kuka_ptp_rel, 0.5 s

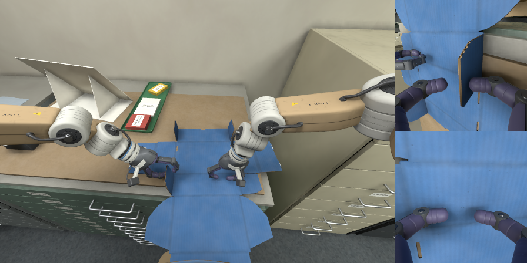R joints 91 16 -111 96 -56 1 79, 370 -88 19, 0 22 -97, -1 97 22, 31, tips 0 -24 130, 0 23 130. L joints 93 38 -117 109 -28 8 70, 363 90 68, 1 -64 -77, -1 77 -64, 26, tips 0 18 128, 0 -24 131. Torso joints 601. Base. Head 0 46. Camera 96 1 552, 70 0 -72, 0 -100 0

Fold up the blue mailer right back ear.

R: PTP_REL {A1 0.22, A2 -0.08, A3 0.13, A4 0.24, A5 -0.21, A6 0.01, A7 0.34}
R: GRIP(31.1)
L: PTP_REL {A1 -2.10, A2 -12.11, A3 -1.10, A4 -5.39, A5 -0.45, A6 -5.29, A7 5.25}
L: GRIP(33.2)
L: SET_thumb({thumb_x 0.0, thumb_y 7.1, thumb_z 2.5})
SET_torso({t1 -1.4})
